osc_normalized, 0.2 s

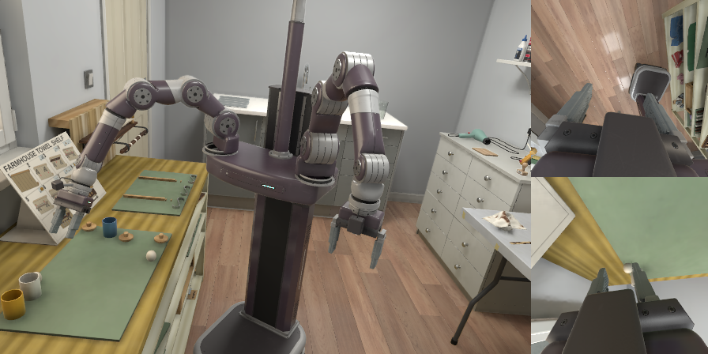R 551 -411 98, 54 8 -84, -31 94 -11, 45. L 338 415 250, 0 0 -100, 0 -100 0, 94. Base. Camera 1152 579 739, -83 -43 -37, -50 86 10

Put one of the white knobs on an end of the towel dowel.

[0.307, 0.129, -0.080, 0.067, 0.044, -0.037, 0.05, 0.000, 0.000, 0.000, 0.000, 0.000, 0.000, -1.00, 0.000, 0.000, 0.000]
